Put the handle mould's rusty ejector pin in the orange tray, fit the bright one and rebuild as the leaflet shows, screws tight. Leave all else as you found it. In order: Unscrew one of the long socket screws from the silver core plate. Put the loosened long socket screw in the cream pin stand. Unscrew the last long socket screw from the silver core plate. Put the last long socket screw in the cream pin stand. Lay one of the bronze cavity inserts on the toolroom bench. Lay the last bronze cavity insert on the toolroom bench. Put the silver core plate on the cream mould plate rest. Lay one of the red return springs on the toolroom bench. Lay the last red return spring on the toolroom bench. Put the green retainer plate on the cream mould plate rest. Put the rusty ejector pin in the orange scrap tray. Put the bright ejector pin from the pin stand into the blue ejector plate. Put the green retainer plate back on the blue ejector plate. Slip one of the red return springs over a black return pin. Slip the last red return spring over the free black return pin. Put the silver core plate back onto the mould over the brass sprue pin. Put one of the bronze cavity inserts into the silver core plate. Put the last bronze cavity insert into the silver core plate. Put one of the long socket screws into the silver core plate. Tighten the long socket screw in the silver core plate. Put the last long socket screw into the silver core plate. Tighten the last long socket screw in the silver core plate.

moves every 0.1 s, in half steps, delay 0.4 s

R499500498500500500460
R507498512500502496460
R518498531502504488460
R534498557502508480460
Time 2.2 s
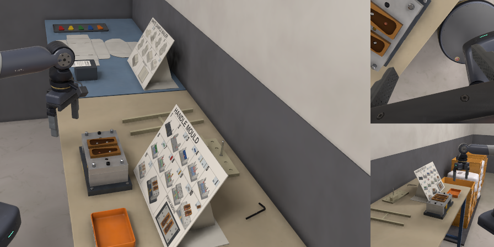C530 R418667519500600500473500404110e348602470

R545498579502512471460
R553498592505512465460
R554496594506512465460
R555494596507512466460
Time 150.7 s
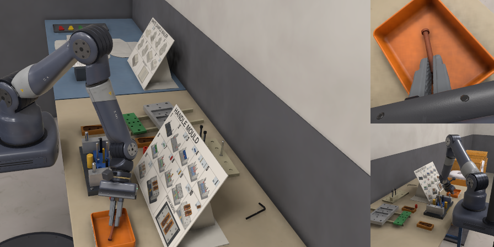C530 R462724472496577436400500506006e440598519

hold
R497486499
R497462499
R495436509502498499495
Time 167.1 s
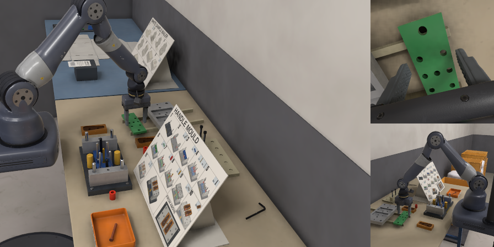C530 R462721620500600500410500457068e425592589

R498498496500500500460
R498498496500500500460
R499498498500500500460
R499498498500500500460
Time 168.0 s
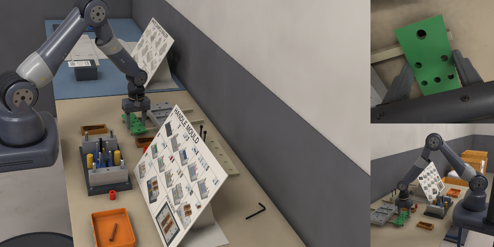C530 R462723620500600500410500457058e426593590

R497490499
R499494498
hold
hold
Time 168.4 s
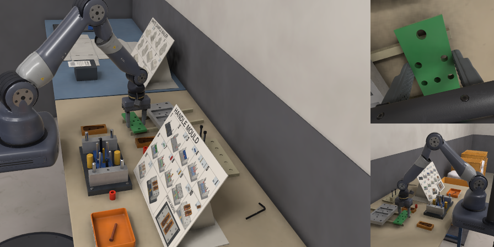C530 R462721620500600500410500457057e425592589

R496476486
R492454471
R486436447502502499500
R482430427
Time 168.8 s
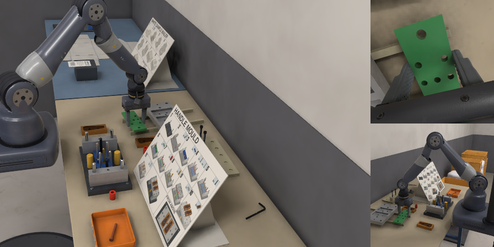C530 R462720620500600500410500457057e424592589

R479428416500504500500
R478432414
R475442408498504501500
R475458402499506503500
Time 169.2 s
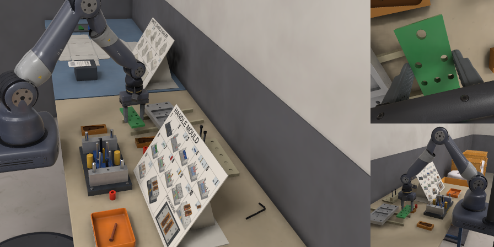C530 R461710612501600501409501458057e420585583

R474476396
R474490394500504500500
R473498392500506500500
R473498392
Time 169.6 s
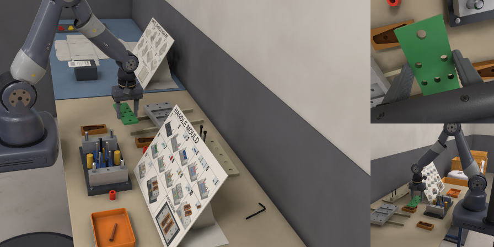C530 R456697593500600500408500461057e410573568

R473498392498504501500
R474500394497504499500
R475506397500504500500
R478514409500504500500
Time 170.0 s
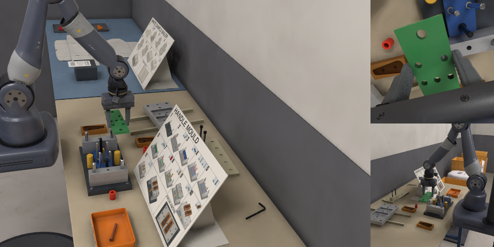C530 R450695570500600501407500464057e403567556

R487524440
R495530474498502501500
R499520494
hold
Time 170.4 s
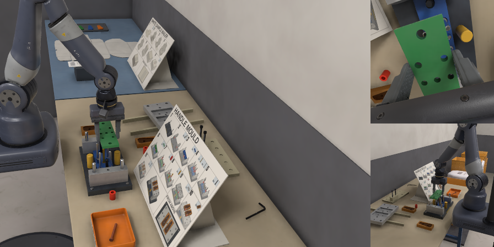C530 R445696547500600501406501467057e399565547

hold
hold
hold
hold
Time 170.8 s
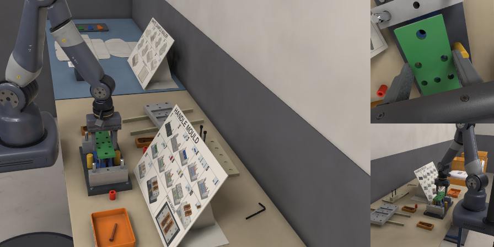C530 R444701541500600500405500468057e404567544

R500500500
hold
hold
R500498500
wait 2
R498504501
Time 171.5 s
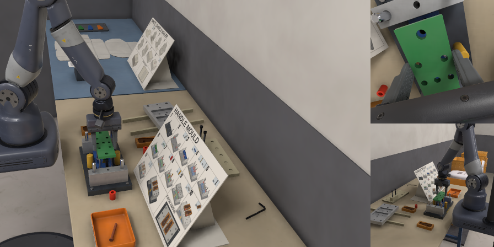C530 R444701542500600500405500468057e404567544

R498510501500498500500
R497514499
R499512498
R500510500
R500510500
hold
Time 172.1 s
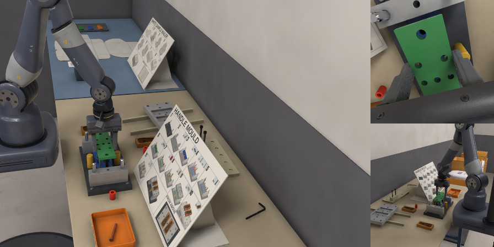C530 R444703542500600500406500467057e405568544

hold
hold
R500514500
R500530500
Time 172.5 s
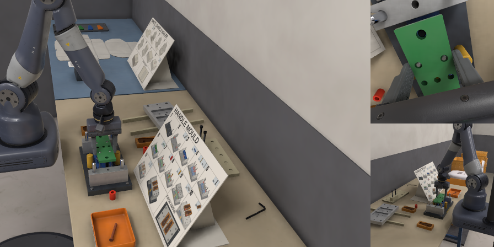C530 R444705542500600500406500467057e409569544

R499536498500502500500
R497536499
R497536499
R500534500
R500524500
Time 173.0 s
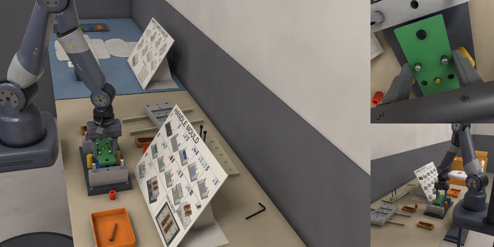C530 R444709542500600500406500467057e413571543

R500514500
R500506500
hold
hold
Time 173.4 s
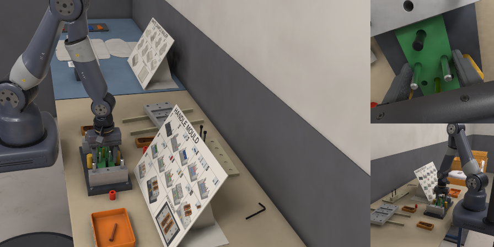C530 R444717542500600500405500468057e422576543

R500502500499500498514
R500502500499500498510
hold
R497500499
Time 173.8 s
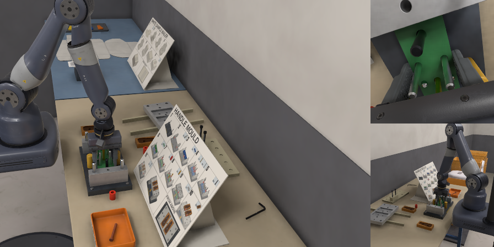C530 R444719542500600500405500468057e424578543

R497486499
R497466499
R497442499
R498418501
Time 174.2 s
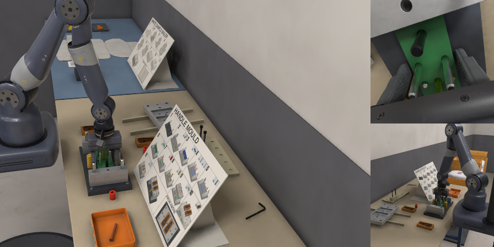C530 R444720542501600500405501468067e424578543

R499416498
R500430491
R511452469501500502464
R522472440
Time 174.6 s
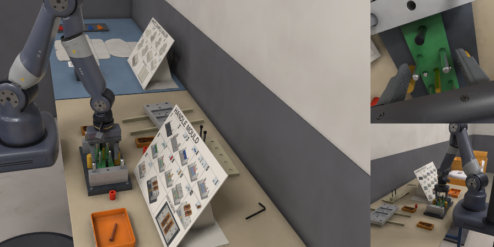C530 R444710542501600500405501468067e417573543

R530488417
R532496408
R532512408
R529534416
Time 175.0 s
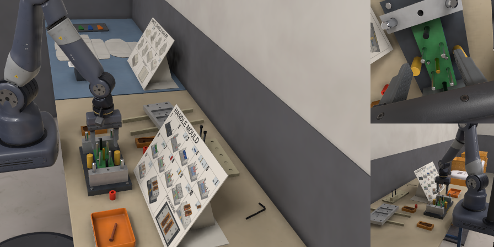C530 R446696535501600500405500468054e400566541

R524558431
R517578453
R510578474
R503560486
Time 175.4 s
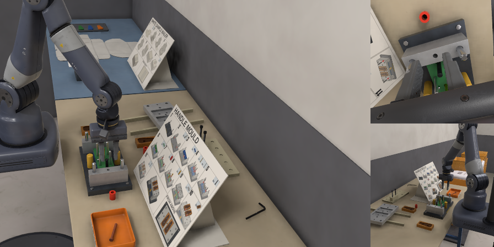C530 R452698517500600500405500468031e405568535

R501534493
R501514497
R500502500500498500500
hold
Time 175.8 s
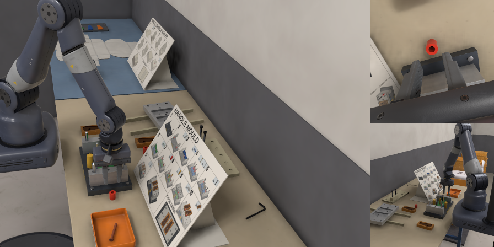C530 R455713508500600500405500468031e419577525

hold
R498514501
R498530501
R500538500
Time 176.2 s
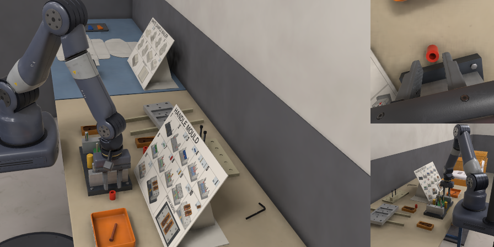C530 R455716508500600500406500467031e422580522

R499536498
R499526498
R498514501
hold
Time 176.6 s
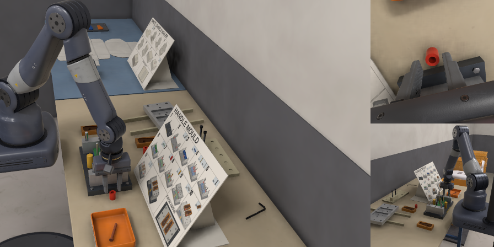C530 R455720508500600500406500467031e425582521

R498500501
R500500500500500500468
hold
hold
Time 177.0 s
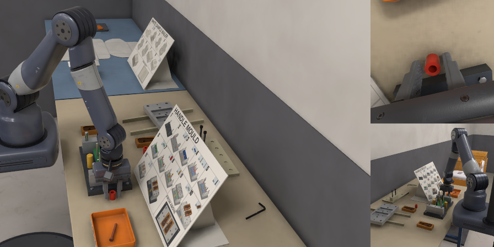C530 R455725508500600500406500467031e429587519

hold
hold
hold
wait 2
R498498501
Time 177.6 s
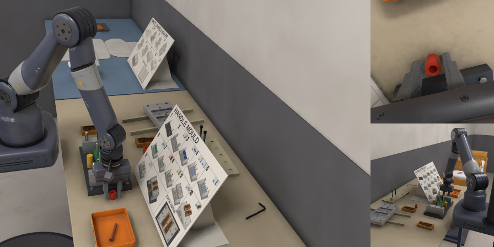C530 R455726508500600500406500467026e429587519

R498494501
R498488501
R500486500
R500488500
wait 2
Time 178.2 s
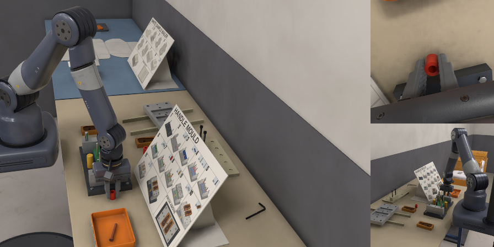C530 R455725508500600500406500467020e429586520

hold
R498476501
R498450501
R496424506
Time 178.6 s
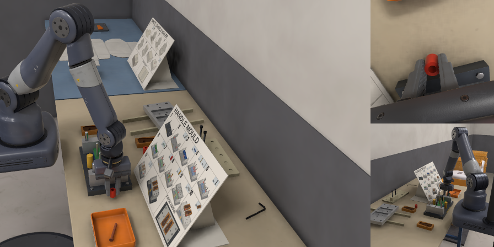C530 R455723508500600500406500467020e427585520

R493408514
R491402524
R485410537
R477440562
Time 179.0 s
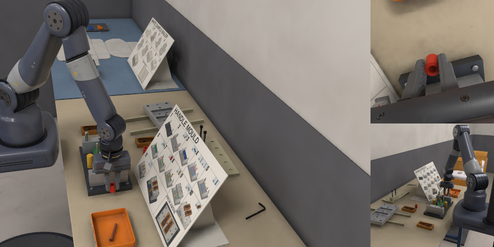C530 R455716508500600500406500467020e423581522

R472472582
R472500582
R477520567
R486532539
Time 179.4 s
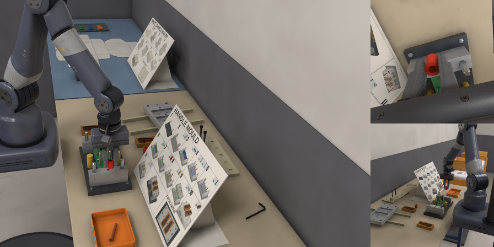C530 R453696514501600500406500467020e407570531

R495534513
R498522501
R499508498
hold
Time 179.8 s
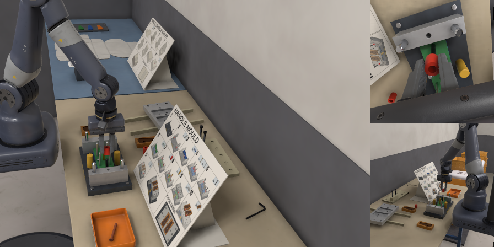C530 R447697530500600500406500467020e401566539

hold
R500506500
R500514500499502498500
R500516500
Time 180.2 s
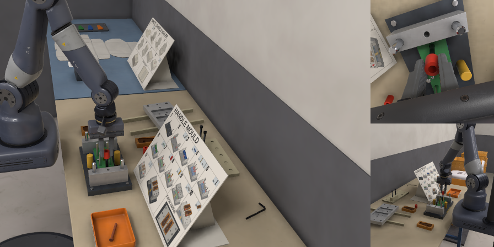C530 R447701531500600500406500467020e406568539

R500512500
R500508500
hold
hold
R499498498
